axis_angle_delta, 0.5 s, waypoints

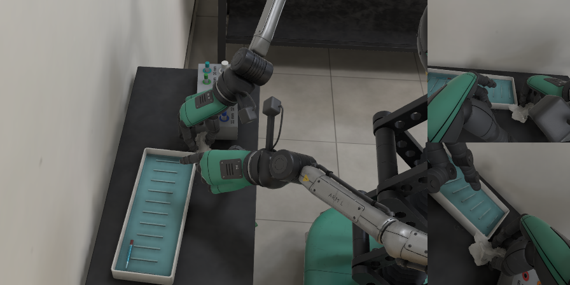R 524 93 25, 1 1 -100, 98 21 1, 8, tips 12 29 125, 24 53 126, 6 51 127, -10 43 56, -22 42 51. L 479 179 94, 21 -67 -71, -96 -29 0, 72, tips 15 12 123, 15 -106 124, 7 -43 74, -10 -40 66, -22 -39 59. Base. Camera 385 898 960, 9 -65 -75, -99 -13 0

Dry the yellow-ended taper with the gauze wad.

right position: 0.0 0.0 -0.4; gripper: 0.0; thumb: 0.6 3.3 -1.2; index: -0.3 -1.4 -0.6; middle: -0.1 -1.7 -1.0; ring: 0.0 0.0 0.0; little: 0.1 0.0 0.1
left position: 0.0 0.0 0.0; gripper: 7.2; thumb: 0.1 0.0 0.0; index: 0.0 0.0 0.0; middle: 0.0 0.0 0.0; ring: 0.0 0.0 0.0; little: 0.1 0.0 -0.1
base: 0.0 0.0 0.0
